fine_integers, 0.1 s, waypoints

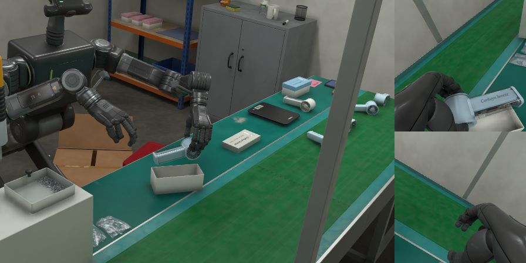R 613 -187 274, 22 22 -95, 97 6 24, 44, tips 15 17 124, 24 76 126, 7 76 125, -10 40 66, -21 39 60. L 649 93 178, -14 -26 -96, -88 47 0, 50, tips 5 -14 123, 20 -78 125, 5 -80 126, -11 -82 121, -28 -74 109. Camera 1546 -1152 965, -51 74 -43, 79 61 10
61348,-18705,27365,20784,22815,5011,4446,1481,1694,12448,2373,7629,12553,660,7650,12515,-972,4045,6589,-2140,3921,5962,64875,9300,17826,14868,-24661,2237,4973,503,-1447,12320,2028,-7833,12545,502,-8008,12558,-1135,-8222,12149,-2750,-7400,10916

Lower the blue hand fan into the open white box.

61302,-18668,27352,20828,22791,5004,4434,1507,1763,12442,2386,7596,12547,657,7614,12507,-982,4074,6572,-2174,3946,5932,64878,9754,17713,15163,-25480,1402,3471,1059,-4631,11627,2040,-6221,12247,433,-6966,12353,-1157,-7845,12113,-2736,-7389,10915
